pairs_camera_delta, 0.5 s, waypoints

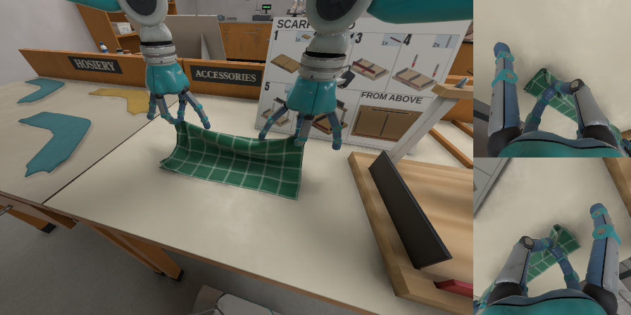R 129 -36 334, 2 73 68, -25 66 -71, 0, tips 0 -8 121, 75 0 122, 0 4 118, -75 0 122. L -143 -90 388, 0 74 67, 27 -65 71, 0, tips 0 8 121, 81 0 120, 0 -3 117, -76 0 121. Base. Head 16 43. Camera 277, 0 -73 -68

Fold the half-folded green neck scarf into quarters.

R: position x=+15 y=+3 z=+70 rotation rx=+0.3 ry=+0.0 rz=+0.0 thumb thumb_x=+0 thumb_y=+26 thumb_z=-21 middle middle_x=+0 middle_y=-31 middle_z=-30 ring ring_x=-1 ring_y=+0 ring_z=+0 | L: position x=+14 y=+4 z=+71 rotation rx=+0.3 ry=+0.0 rz=-0.1 thumb thumb_x=+0 thumb_y=-26 thumb_z=-23 index index_x=+4 index_y=+0 index_z=-3 middle middle_x=+0 middle_y=+30 middle_z=-29 ring ring_x=+0 ring_y=+0 ring_z=+0 | base forward=+0 left=+0 turn_left=+0.0 | head pan=-0.2 tilt=-0.1
